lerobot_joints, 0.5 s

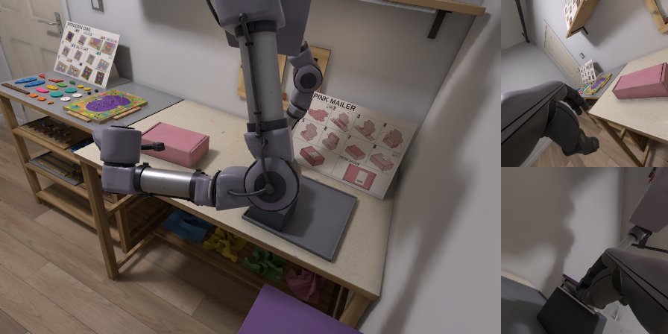R joints -39 4 58 -105 107 18, -121 -37 101, -33 82 -47, -17 44 88, 0, tips 14 39 124, 21 49 125, 5 52 125, -12 41 57, -27 39 53. L joints -25 21 108 -101 49 105, 329 138 217, 25 -34 -91, -53 73 -42, 52, tips 15 -14 125, 23 -80 126, 5 -81 126, -11 -40 66, -27 -38 60. Torso joints 727. Base. Camera -34 774 676, 2 -83 -56, -99 -11 12
{"right_j1.pos": -39.2, "right_j2.pos": 3.7, "right_j3.pos": 58.0, "right_j4.pos": -104.8, "right_j5.pos": 107.3, "right_j6.pos": 17.5, "right_grip.pos": 0, "right_thumb_x.pos": 14.4, "right_thumb_y.pos": 39.3, "right_thumb_z.pos": 124.3, "right_index_x.pos": 20.6, "right_index_y.pos": 49.0, "right_index_z.pos": 125.1, "right_middle_x.pos": 5.0, "right_middle_y.pos": 51.8, "right_middle_z.pos": 125.3, "right_ring_x.pos": -11.6, "right_ring_y.pos": 41.2, "right_ring_z.pos": 57.3, "right_little_x.pos": -27.4, "right_little_y.pos": 38.6, "right_little_z.pos": 52.7, "left_j1.pos": -24.9, "left_j2.pos": 21.0, "left_j3.pos": 108.4, "left_j4.pos": -101.5, "left_j5.pos": 49.3, "left_j6.pos": 105.4, "left_grip.pos": 54, "left_thumb_x.pos": 15.2, "left_thumb_y.pos": -13.6, "left_thumb_z.pos": 124.7, "left_index_x.pos": 23.5, "left_index_y.pos": -80.1, "left_index_z.pos": 125.6, "left_middle_x.pos": 5.0, "left_middle_y.pos": -80.7, "left_middle_z.pos": 125.7, "left_ring_x.pos": -11.3, "left_ring_y.pos": -40.1, "left_ring_z.pos": 66.1, "left_little_x.pos": -27.1, "left_little_y.pos": -37.7, "left_little_z.pos": 59.5, "t1.pos": 726.6, "forward.pos": 0.0, "left.pos": 0.0, "turn_left.pos": 0.0}

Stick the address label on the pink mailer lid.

{"right_j1.pos": -52.4, "right_j2.pos": 6.0, "right_j3.pos": 86.7, "right_j4.pos": -93.6, "right_j5.pos": 107.7, "right_j6.pos": 34.4, "right_grip.pos": 0, "right_thumb_x.pos": 16.9, "right_thumb_y.pos": 52.9, "right_thumb_z.pos": 119.2, "right_index_x.pos": 19.9, "right_index_y.pos": 43.9, "right_index_z.pos": 122.8, "right_middle_x.pos": 5.0, "right_middle_y.pos": 45.5, "right_middle_z.pos": 121.8, "right_ring_x.pos": -11.6, "right_ring_y.pos": 42.4, "right_ring_z.pos": 56.2, "right_little_x.pos": -27.3, "right_little_y.pos": 39.4, "right_little_z.pos": 51.0, "left_j1.pos": -24.8, "left_j2.pos": 21.0, "left_j3.pos": 108.4, "left_j4.pos": -101.6, "left_j5.pos": 49.3, "left_j6.pos": 105.4, "left_grip.pos": 54, "left_thumb_x.pos": 15.4, "left_thumb_y.pos": -13.6, "left_thumb_z.pos": 124.9, "left_index_x.pos": 23.5, "left_index_y.pos": -79.9, "left_index_z.pos": 125.8, "left_middle_x.pos": 5.0, "left_middle_y.pos": -80.6, "left_middle_z.pos": 125.8, "left_ring_x.pos": -11.4, "left_ring_y.pos": -40.1, "left_ring_z.pos": 65.7, "left_little_x.pos": -27.1, "left_little_y.pos": -37.8, "left_little_z.pos": 59.0, "t1.pos": 726.6, "forward.pos": 0.1, "left.pos": 0.0, "turn_left.pos": 0.0}
